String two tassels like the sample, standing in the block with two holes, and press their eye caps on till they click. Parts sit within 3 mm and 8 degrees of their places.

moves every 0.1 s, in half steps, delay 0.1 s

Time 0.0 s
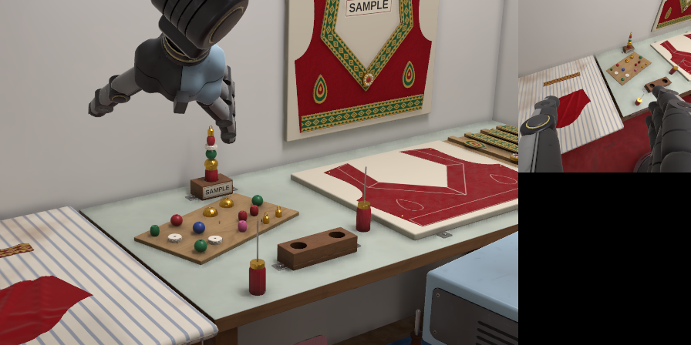C520 R469583545477565572597512520152t500408676i530590678m500590678r470590678e564455479

hold
Ri500503499r500503499
Ri500513494r500513494
Ri500521490r500521490
Ri500528482r500528482
Ri500521485r500521485
Ri500512490r500512490
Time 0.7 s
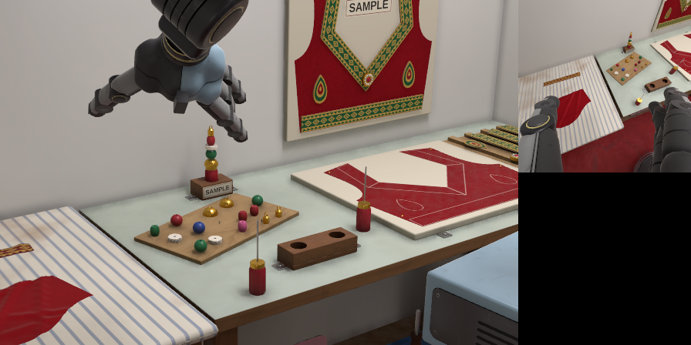C520 R469583545477565572597512520152t500408676i530611668m500590678r470611668e564455479

hold
Ri500508494r500508494
Ri500507494r500507494
Rt500504500m500497500
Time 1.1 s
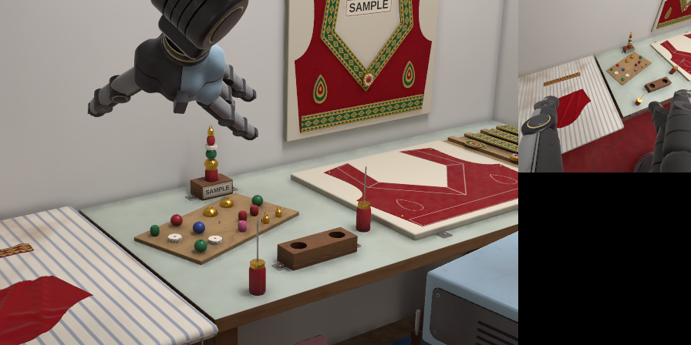C520 R469583545477565572597512520152t500407676i530619662m500590678r470619662e564455479

R500498500t500507500m500493500
Rt500510500m500490500
Rt500511500m500489500
Rt500510499m500489499
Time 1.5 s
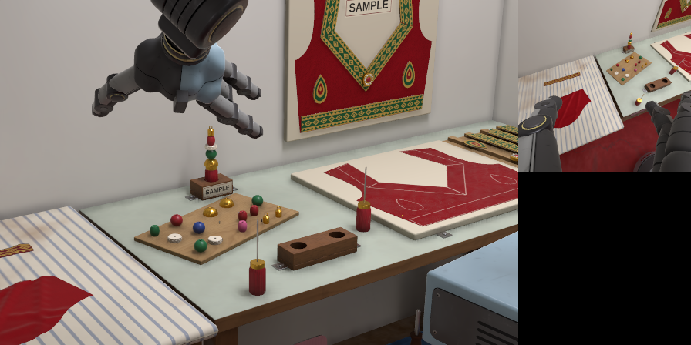C520 R469583545477565572597512520146t500414676i530624657m500583679r470624657e564455479

Rt500508499m500489499
Rt500507499m500490499
Rt500506500m500490500
Rt500507500m500489500
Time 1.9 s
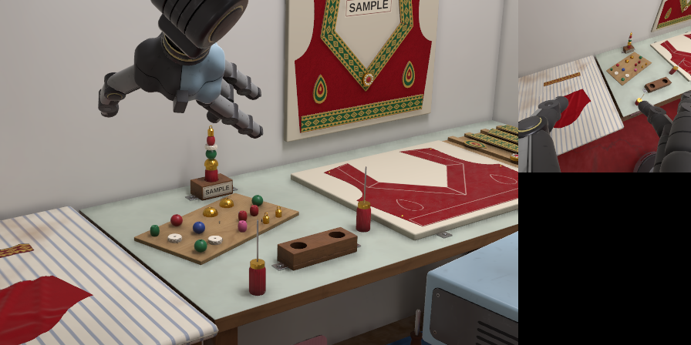C520 R468583545477565572597512520119t500425676i530624657m500568678r470624657e564455479

Rt500507500m500488500
Rt500508500m500488500
Rt500509500m500488500
Rt500509500m500488498
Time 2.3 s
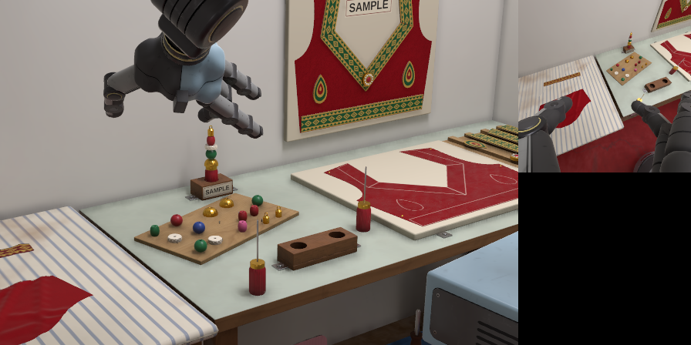C520 R468583545477565572597512520101t500432676i530624657m500556678r470624657e564455479

Rt500509500m500488493
Rt500509500m500488488
Rt500509500m500489485
Rt500510500m500490489
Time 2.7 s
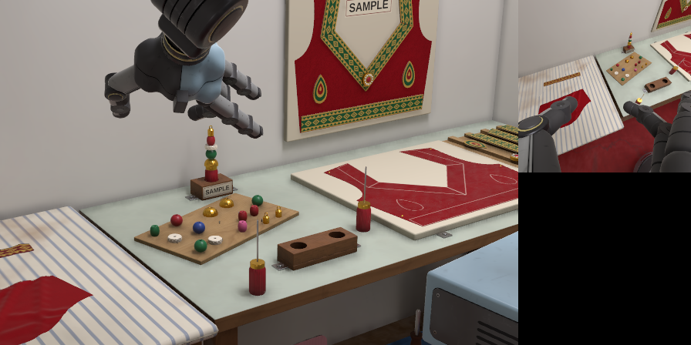C520 R468583545477565572597512520073t500442676i530624657m500539669r470624657e564455479

Rt500510497m500497493
Rt500511492m500497498
Rt500511487m500498499
Rt500511484
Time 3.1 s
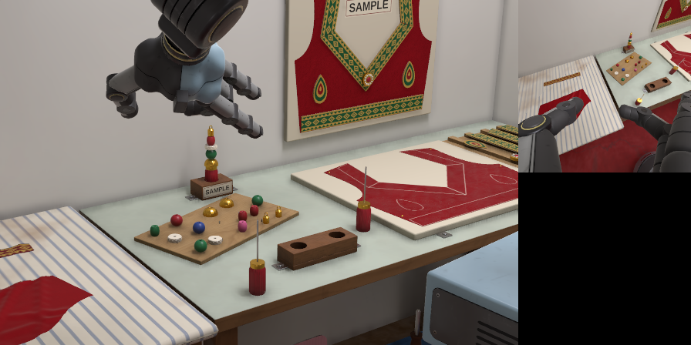C520 R468583545477565572597512520054t500455672i530624657m500532660r470624657e564455479

Rt500510488
Rt500506498m500496499
Rt500504503i500497503m500487495r500497503
Rt500496502i500500499m500500501r500500499
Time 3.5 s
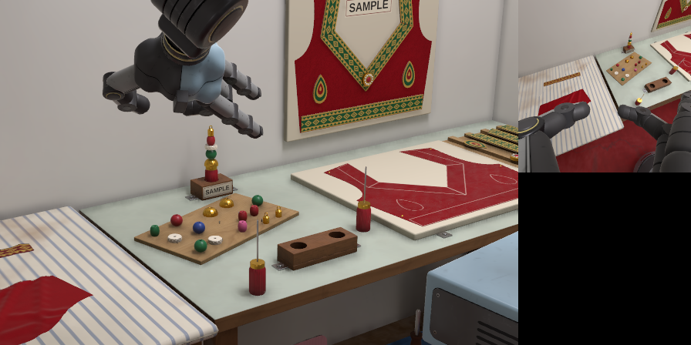C520 R468583545477565572597512520040t500466659i530624657m500529660r470624657e564455479

Rt500500497m500503501
Rt500501497i500502498r500502498
hold
hold
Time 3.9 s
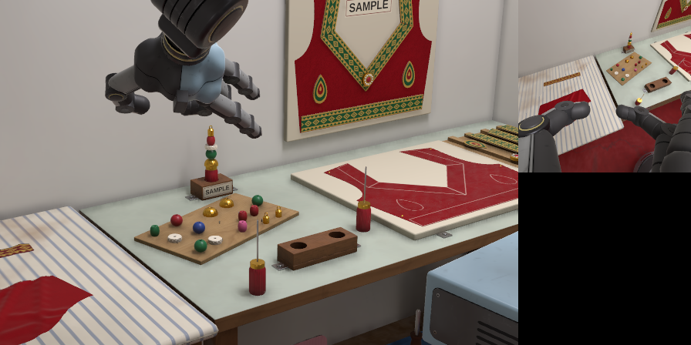C520 R468583545477565572597512520040t500466659i530624657m500529660r470624657e564455479

hold
hold
R502502499498502501500
R504504498497504503500
R504506500496506506500
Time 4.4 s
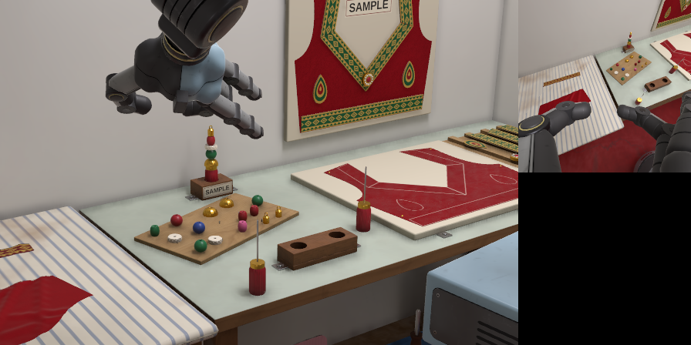C520 R469583545477566572597513519040t500467658i530625657m500530660r470625657e564455479

R504508500494508507500
R506510499493510508500
R508512499491512509500
R508514499490514511500
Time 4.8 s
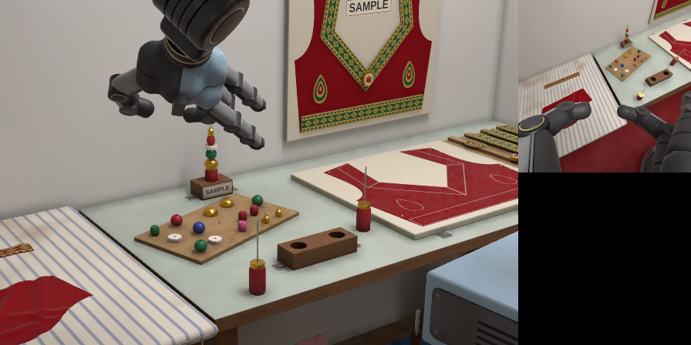C520 R470585545478568570597520511040t500467658i530625657m500530660r470625657e564455480

R508516499488516512500
R509518496486518513500
R509520496487520515500
R511520495486522517500
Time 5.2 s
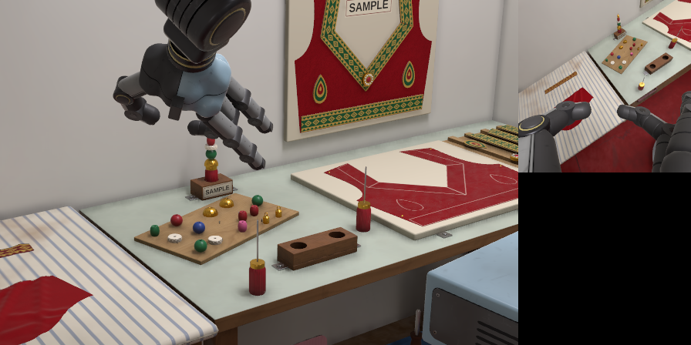C520 R472589544480572567596528498040t500467658i530625657m500530660r470625657e563455480

R511522495484524518500
R513522494482526519500
R513524494482528519500
R512524492480530520500
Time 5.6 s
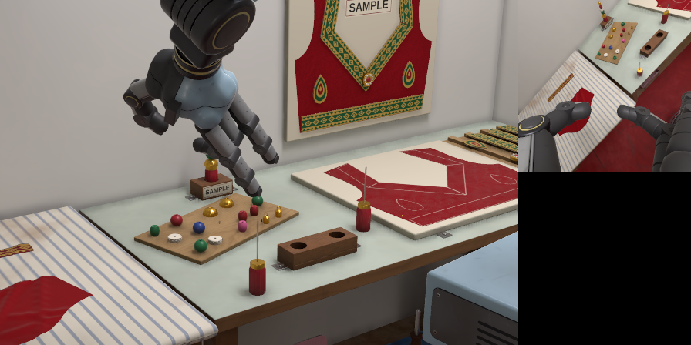C520 R474594543481577562589540477040t500467658i530625657m500530660r470625657e563455481

R512524492479534522500
R510524493479536522500
R510526493478538523500
R509526491478540525500
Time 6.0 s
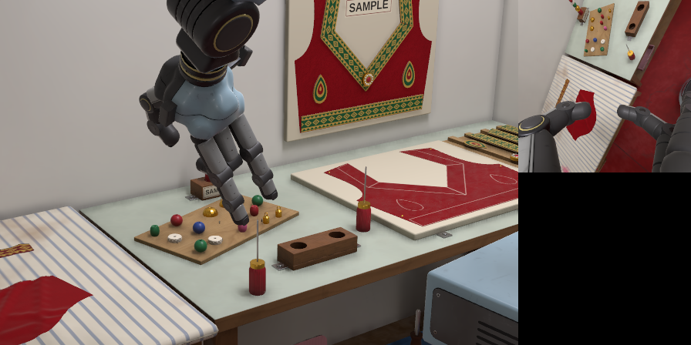C520 R476599541483582555572548450040t500467658i530625657m500530660r470625657e562456482

R511526491478542525500
R508524490478544525500
R505524491477546526500
R505522491477548526500
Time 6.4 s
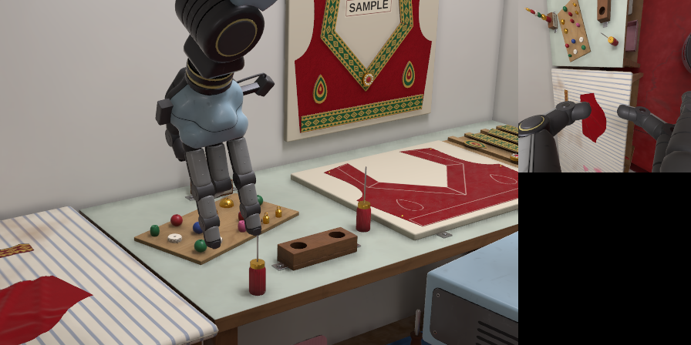C520 R478605539483588545537548421040t500467658i530625657m500530660r470625657e561456484

R505520491477550526500
R505520491477552528500
R504520494477554528500
R502518495475554527500
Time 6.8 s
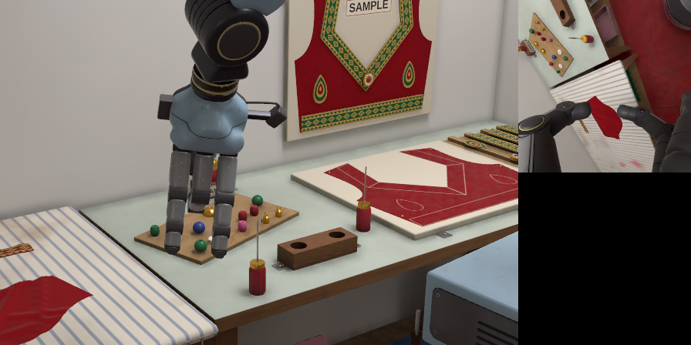C520 R479609537481590538500539408040t500467658i530625657m500530660r470625657e560457485

R500516496475556527500
R499516498475556527500
R497514497477558526500
R496512502477560526500
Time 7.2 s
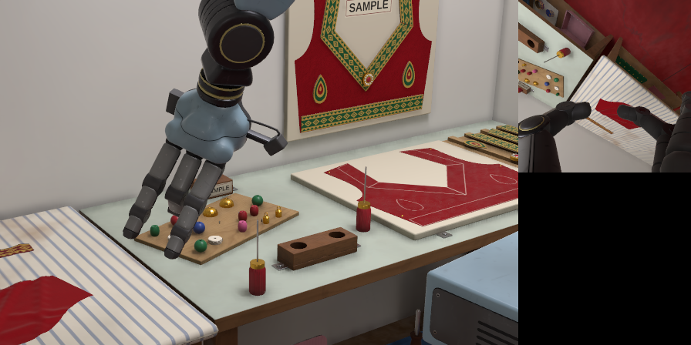C520 R479613536477593530456518412040t500467658i530625657m500530660r470625657e560457486

R495512502476560529500e499502513
R496510506476560529500
R495508509475560527500
R493506510477562526500
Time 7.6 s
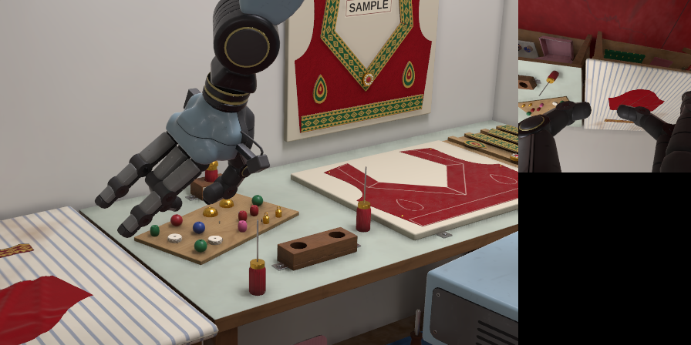C520 R477615537470592525418488445040t500467658i530625657m500530660r470625657e559458489

R494506511477562526500
R495504513477560526500
R497502519477560526500
R496502521477560526500
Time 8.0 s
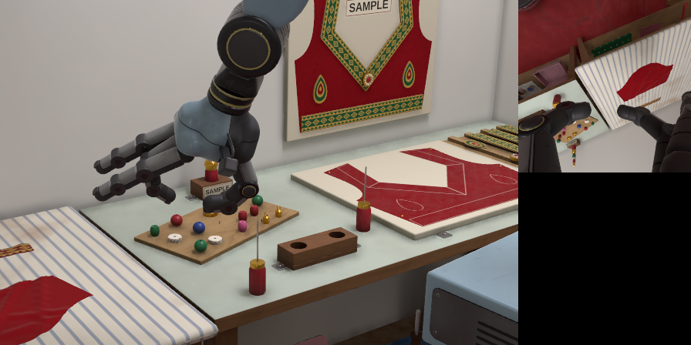C520 R476616540465590524407468484040t500467658i530625657m500530660r470625657e558459489

R496502521477560526500
R497502523477560526500
R499500527477560526500
R500498529478558525500e498504510
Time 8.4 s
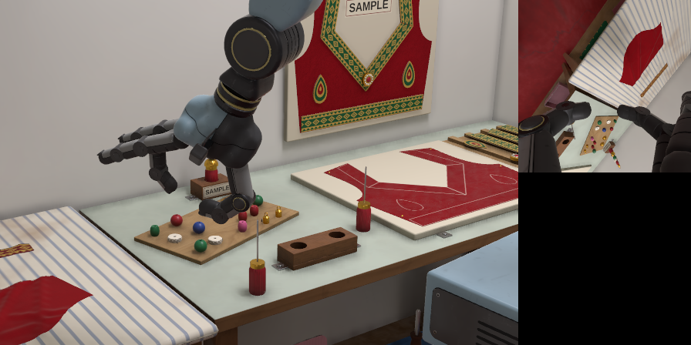C520 R475616545458587526421451537040t500467658i530625657m500530660r470625657e558459493

R501498530480556524500e495502504
R502498530478556525500e495504504
R503496531478556525500e499502507
R506496532481552526500
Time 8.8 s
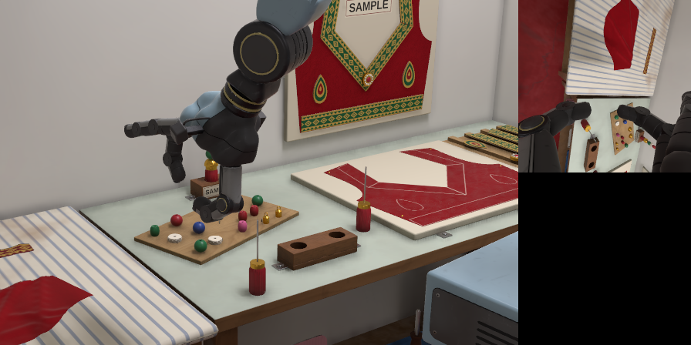C520 R475616551455584530448448568040t500467658i530625657m500530660r470625657e557460494

R508496532483552525500
R509498533484550523500
R508496532484546523500e494504501
R510496533486544522500e496504502
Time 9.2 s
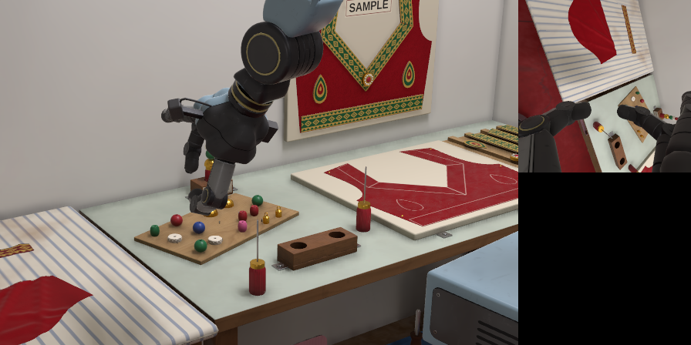C520 R476615558453580536487453587040t500467658i530625657m500530660r470625657e557460496

R514496531486544522500e497502503
R514496531488542521500e496502506
R513498529488538521500e496502506
R513498529489536520500
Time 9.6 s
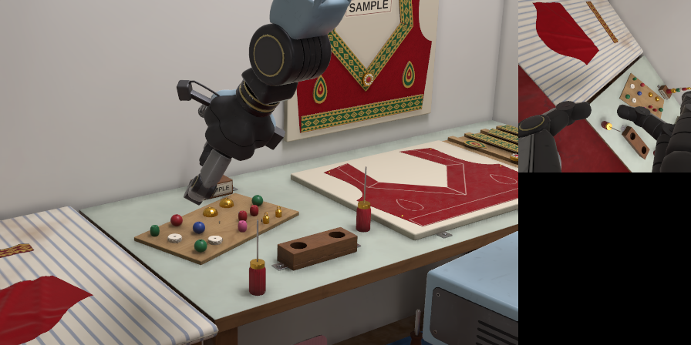C520 R479614565453577543522463590040t500467658i530625657m500530660r470625657e557461497

R514496527490536518500
R514496527490534518500
R513496525492530517500
R515496524492528517500e499502503
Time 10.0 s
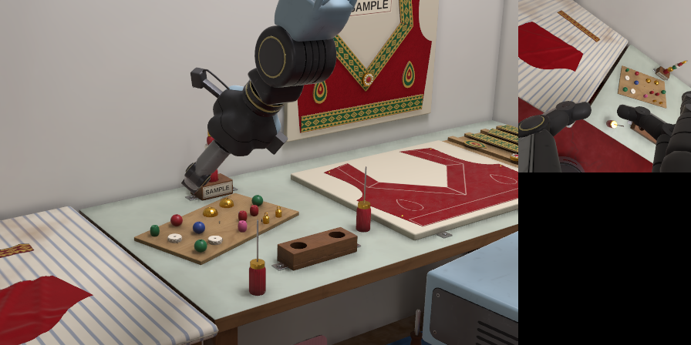C520 R482613570454574549549475584040t500467658i530625657m500530660r470625657e557461498

R513496518493524514500e497502499
R511498515495522513500e496502500
R510498517496520511500
R509498516496518511500
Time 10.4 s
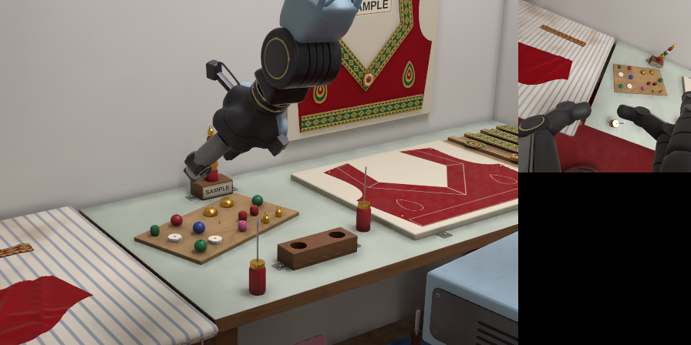C520 R485613575456572553565485574040t500467658i530625657m500530660r470625657e556462499

R509498511495514509500
R509500509497512508500
R507498510498510505500
R505500506499508503500
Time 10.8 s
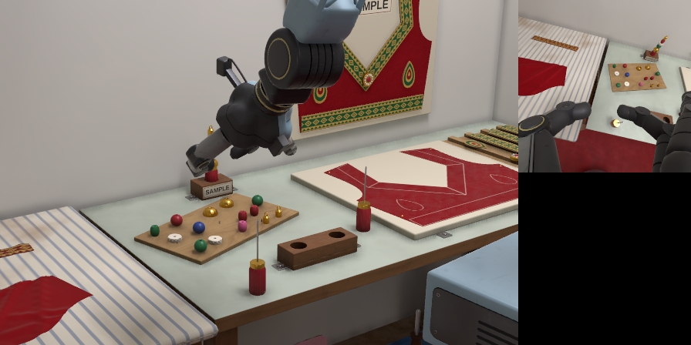C520 R486613577457571556573492568040t500467658i530625657m500530660r470625657e557462500

R503500503499504503500
hold
hold
hold
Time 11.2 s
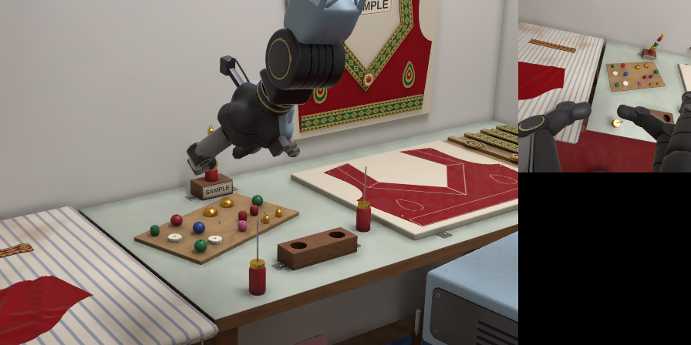C520 R487612578457571556575493566040t500467658i530625657m500530660r470625657e557462501

R512522501
R524550505
R535580509e462540557
R539594509e454552569
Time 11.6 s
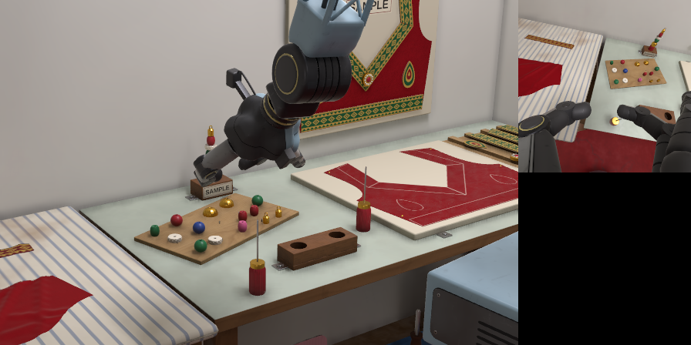C520 R490619578457571556575493566040t500467658i530625657m500530660r470625657e555464505

R545604506e453564580
R547604507e455570586
R545600508e459574584
R544592509e467574578
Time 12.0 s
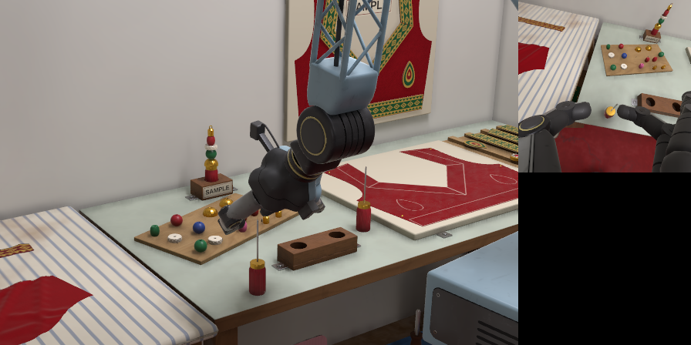C520 R500643580457571556575493566040t500467658i530625657m500530660r470625657e543481525

R536572506e477562561
R528548503e486544542
R516526502e493524523
R507512501e496512511
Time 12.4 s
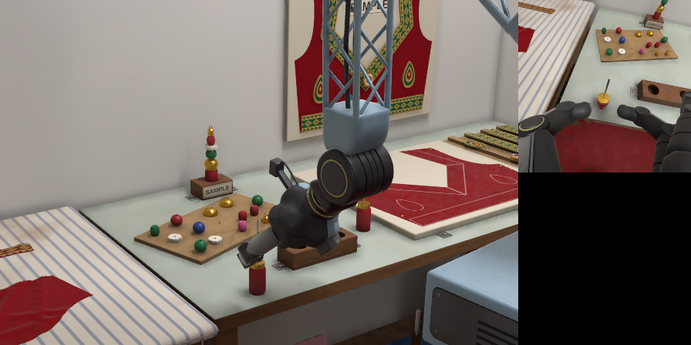C520 R506655581457570556575493566040t500467658i530625657m500530660r470625657e540491535

Re499502503
hold
hold
R500500500
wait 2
R492508510
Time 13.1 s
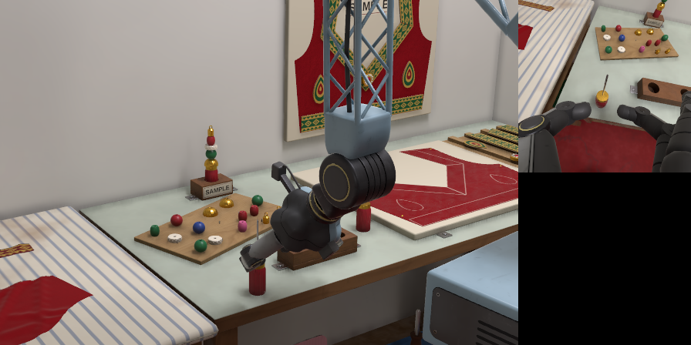C520 R506655581457571556575493566040t500467658i530625657m500530660r470625657e539491535

R481518522
R477526526
R480528524
R483530521502500499500
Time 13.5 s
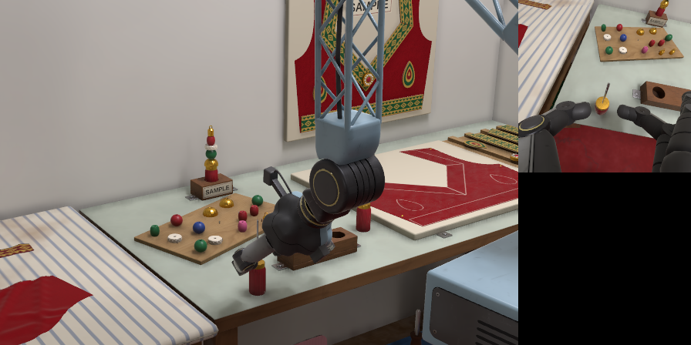C520 R502660586457571556575493566040t500467658i530625657m500530660r470625657e537496538

R485534516
R489536509
R496532506
R499518503
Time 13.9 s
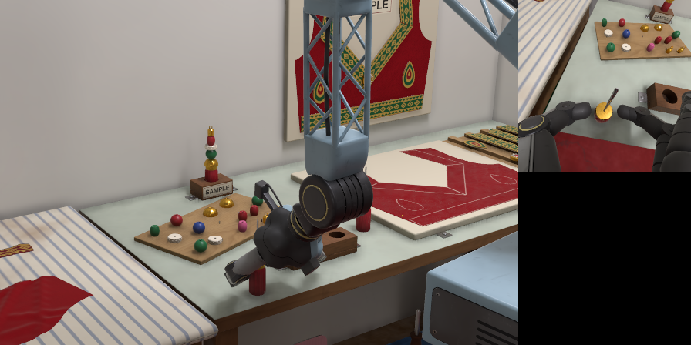C520 R500667589457570557575492566040t500467658i530625657m500530660r470625657e533503542

R500506500
hold
Rt500504499m500499500
Rt500507499m500495500
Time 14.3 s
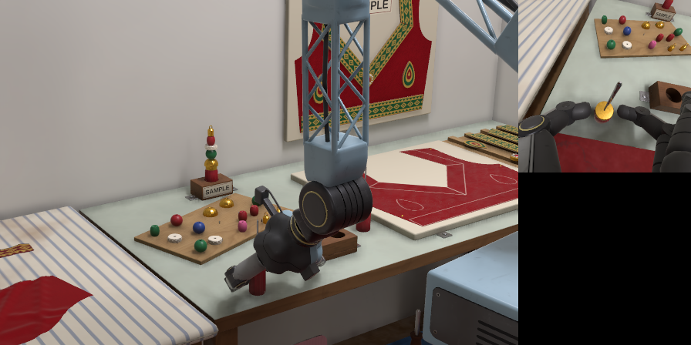C520 R500668589457570557575493566039t500467658i530625657m500530660r470625657e533504542

hold
Rm500495500
Rm500495500
Rt500502500m500495500
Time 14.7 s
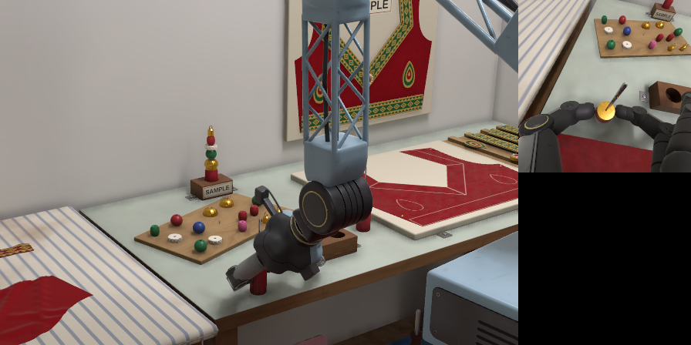C520 R500668589457570557575493566028t500473657i530625657m500525660r470625657e533504542

Rt500502500m500495500
Rt500499500m500499500
Rt500501499i500496503m500496498r500496503
Rt500503498i500493506m500493496r500493506
Rt500505498i500493506m500492496r500493506
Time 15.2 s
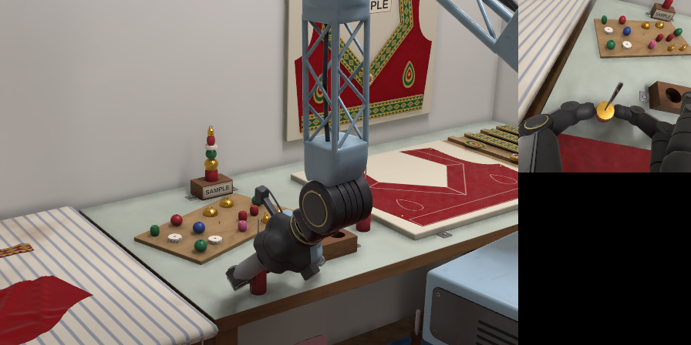C520 R500668589457570557575493566025t500473658i530623658m500522660r470623658e533504542

R500496500t500506498i500492506m500491497r500492506
R501490502t500506498i500492506r500492506
R505478511500504500500i500492506r500492506
R509466525500510500500t500506498i500492505r500492505
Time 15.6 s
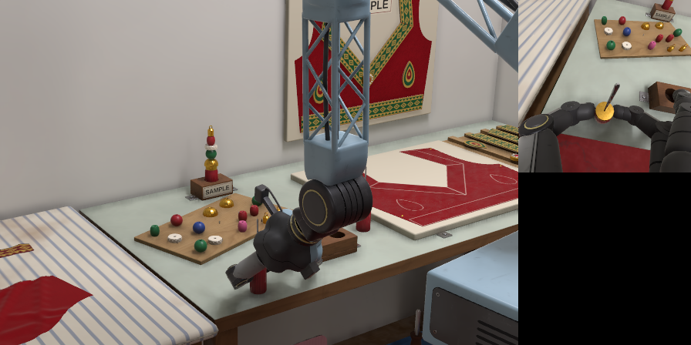C520 R500667589457570557575493566023t500474657i530614666m500521660r470614666e534502541

R515460544500518500500i500492505m500491496r500492505
R522460558500526500500i500492505r500492505
R523466566500532500500i500492505r500492505
R523470566500534500500i500492505r500492505e488484468
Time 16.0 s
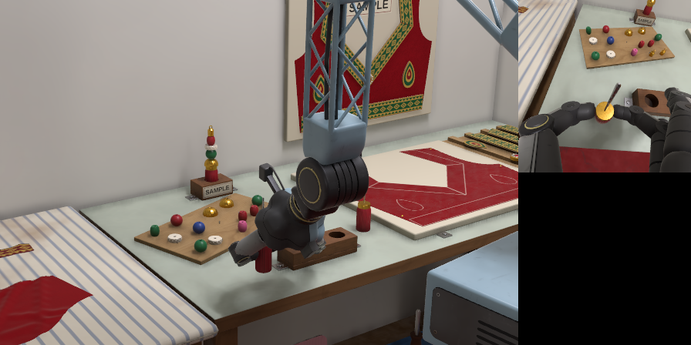C520 R503660597464570562582493556023t500474658i530606671m500521660r470606671e537497539

R522476564499534498500e479492468
R523480566499534498500
R524490573502534499500
R523500571502530499500
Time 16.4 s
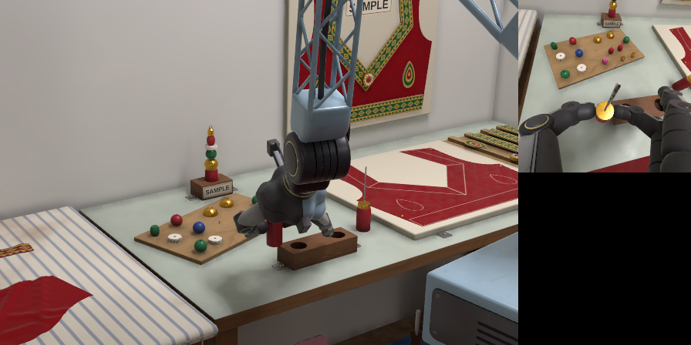C520 R509654612480571568594493535023t500474658i530598675m500521660r470598675e535495534

R518510555501520497500
R515512537501510497500i500501499r500501499
R509510520
R504506509500502500500
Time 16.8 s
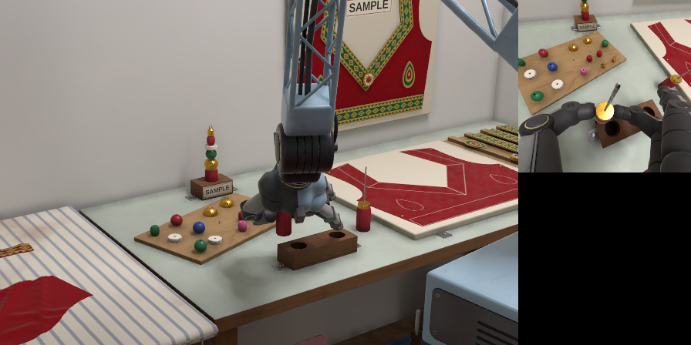C520 R513656624491571570598492520023t500474658i530598676m500521660r470598676e530500535

Ri500498500r500498500
hold
Ri500497501r500497501
hold
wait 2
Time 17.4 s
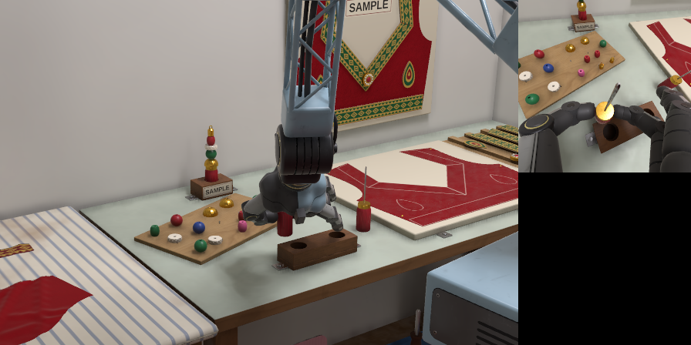C520 R513656625492571570598492519023t500474658i530595676m500521660r470595676e530500535

hold
R501500497
R505500496
R508498494
R510498493
R509500491
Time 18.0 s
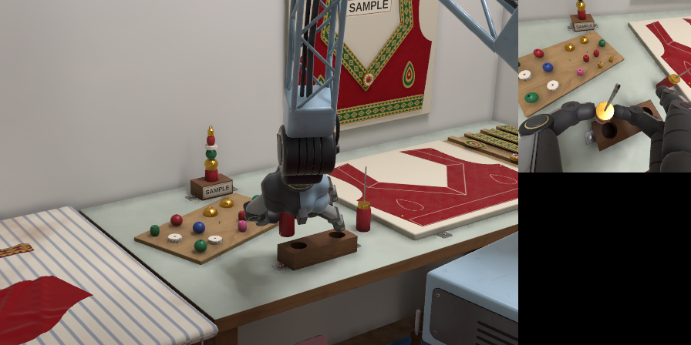C520 R515656624492571570598492519023t500474658i530595676m500521660r470595676e531499535

R507502490
R507502492
R507500492
R510500493
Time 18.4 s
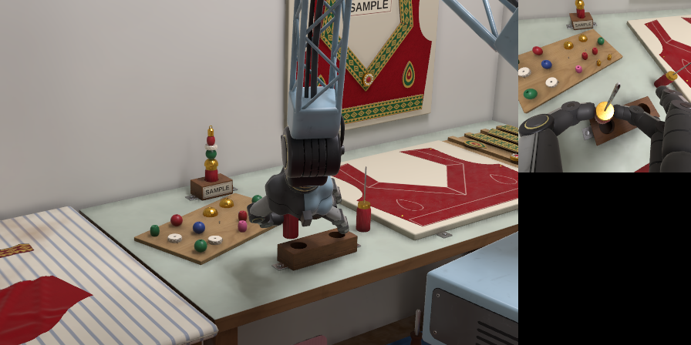C520 R516656622492571570598492519023t500474658i530595676m500521660r470595676e532499535

R509500491
R509502491499500503500
R508502494
R509502496
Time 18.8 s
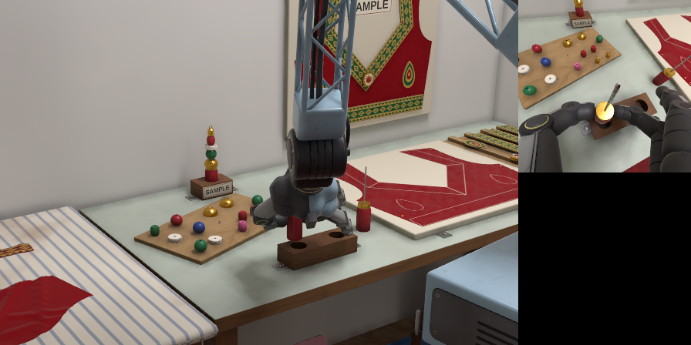C520 R518657620491571570598493519023t500474658i530595676m500521660r470595676e533498536

R507502492
R506504493
R505506496
R503510497
